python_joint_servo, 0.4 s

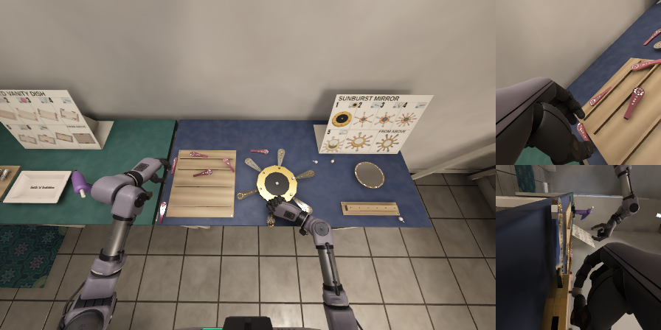R joints -22 7 113 80 -52 -134, 393 -121 28, 82 26 -51, -11 94 31, 0, tips 13 35 108, 22 56 109, 5 45 63, -12 43 56, -28 40 51. L joints -6 33 121 33 -65 2, 472 351 134, 14 -3 -99, -96 26 -14, 34, tips 15 -22 125, 23 -72 125, 5 -71 125, -11 -40 66, -27 -38 59. Torso joints 634. Base. Head 0 66. Camera 220 0 786, 41 0 -91, 0 -100 0
right.servo_j([-0.379, 0.129, 1.975, 1.389, -0.902, -2.335])
right.gripper.move(0.000)
right.move_thumb(0.013, 0.035, 0.108)
right.move_index(0.022, 0.056, 0.109)
right.move_middle(0.005, 0.045, 0.063)
right.move_ring(-0.012, 0.043, 0.056)
right.move_little(-0.028, 0.040, 0.051)
left.servo_j([-0.105, 0.581, 2.111, 0.584, -1.126, 0.042])
left.gripper.move(0.034)
left.move_thumb(0.015, -0.022, 0.125)
left.move_index(0.023, -0.072, 0.125)
left.move_middle(0.005, -0.071, 0.125)
left.move_ring(-0.011, -0.040, 0.066)
left.move_little(-0.027, -0.038, 0.059)
torso.move(0.634)
base.move(0.000, 0.000, 0.000)
head.move(0.001, 1.150)

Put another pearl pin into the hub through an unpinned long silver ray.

right.servo_j([-0.379, 0.128, 1.971, 1.390, -0.902, -2.339])
right.gripper.move(0.005)
right.move_thumb(0.013, 0.032, 0.107)
right.move_index(0.022, 0.059, 0.109)
right.move_little(-0.027, 0.040, 0.051)
left.servo_j([-0.105, 0.582, 2.111, 0.584, -1.127, 0.043])
left.gripper.move(0.035)
left.move_middle(0.005, -0.072, 0.125)
left.move_little(-0.027, -0.038, 0.058)
